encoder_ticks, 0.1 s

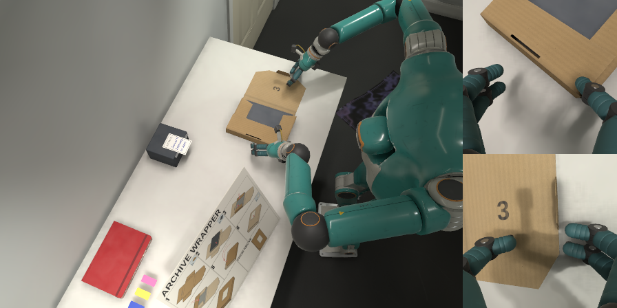R joints -10 71 -1 124 54 -54 146, 362 -399 17, 46 11 -88, -31 -91 -28, 52, tips 0 -35 132, 12 35 134, -12 33 133. L joints 93 39 -99 110 -142 39 -44, 449 -66 53, 36 -51 -78, -92 -35 -19, 85, tips 0 52 145, 12 -50 147, -12 -50 146. Torso joints 468. Base. Camera 509 551 1239, 5 -44 -90, -100 -8 -2
1934,2859,2039,3461,2660,1430,3708,52,0,-35,132,12,35,134,-12,33,133,3104,2486,917,3295,437,2490,1546,85,0,52,145,12,-50,147,-12,-50,146,468,0,0,2048

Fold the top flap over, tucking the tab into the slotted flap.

1940,2857,2035,3462,2659,1427,3711,52,0,-35,132,12,34,133,-12,34,133,3095,2477,914,3291,413,2511,1551,89,0,55,146,12,-51,147,-12,-50,146,467,0,0,2048
